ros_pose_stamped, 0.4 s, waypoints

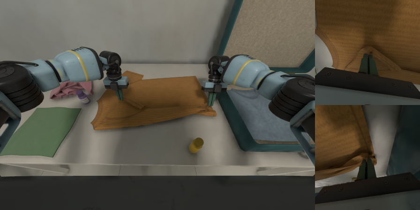R 562 -295 44, -49 0 -87, -1 -100 0, 3. L 599 211 50, -21 0 -98, 1 -100 0, 2. Base. Head 0 52. Camera 192 0 497, 62 0 -78, 0 -100 0
right_pose: {position: {x: 0.5617, y: -0.2953, z: 0.0437}, orientation: {x: -0.968, y: 0.004, z: 0.251, w: 0.000}}
right_gripper: {position: 0.0032}
left_pose: {position: {x: 0.5993, y: 0.2106, z: 0.0501}, orientation: {x: -0.994, y: -0.003, z: 0.106, w: 0.001}}
left_gripper: {position: 0.0023}
base: {forward: 0.0000, left: 0.0000, turn_left: 0.000}
head: {pan: -0.001, tilt: 0.900}

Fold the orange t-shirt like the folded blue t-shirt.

right_pose: {position: {x: 0.5711, y: -0.2944, z: 0.0354}, orientation: {x: -0.968, y: 0.004, z: 0.251, w: 0.002}}
right_gripper: {position: 0.0053}
left_pose: {position: {x: 0.6215, y: 0.2126, z: 0.0292}, orientation: {x: -0.995, y: -0.003, z: 0.104, w: 0.002}}
left_gripper: {position: 0.0000}
base: {forward: 0.0000, left: -0.0001, turn_left: 0.000}
head: {pan: 0.000, tilt: 0.901}
